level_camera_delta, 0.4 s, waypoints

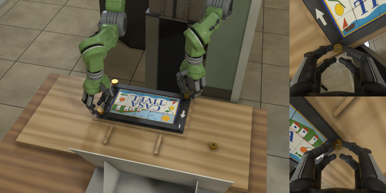R -165 950 1010, 0 100 0, -82 0 -58, 21, tips 19 -19 147, 18 18 147, -18 12 144, -18 -12 144. L 184 949 1099, 0 100 1, -69 0 72, 20, tips 19 18 147, 18 -18 146, -18 -10 144, -18 11 144. Base. Camera 1004, 0 66 75, 100 -1 0

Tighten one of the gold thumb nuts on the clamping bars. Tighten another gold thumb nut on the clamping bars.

R499500500500497500498t500499500i500501500m500501500r500499500 L499499500500499500499t500501500i500499500m500499501r500500500 B500500500
